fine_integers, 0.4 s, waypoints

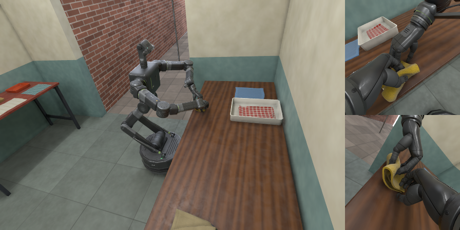R 525 -32 22, 3 27 -96, 0 96 27, 22, tips 15 28 124, 21 66 125, 4 65 125, -13 67 121, -28 69 110. L 466 1 46, -8 -36 -93, -97 22 0, 5, tips 16 -36 124, 21 -57 126, 5 -55 126, -12 -51 121, -27 -52 109. Base. Camera 818 -1388 986, -33 75 -58, 94 31 -13
52497,-3247,2168,53,30803,4165,2246,1528,2799,12405,2122,6561,12517,389,6529,12519,-1272,6670,12117,-2797,6871,10954,46618,121,4557,17590,-22086,3367,491,1640,-3638,12443,2136,-5732,12629,460,-5527,12578,-1250,-5116,12052,-2707,-5207,10856,0,0,0

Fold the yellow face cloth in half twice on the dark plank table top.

52455,-3253,2024,133,30790,4090,2289,1543,2784,12407,2136,6563,12522,385,6497,12523,-1275,6713,12121,-2785,6913,10952,45924,316,4557,17626,-22052,3359,1753,1481,-2889,12473,2105,-6485,12524,370,-6541,12499,-1251,-6545,12126,-2775,-6643,10911,-31,4,-1
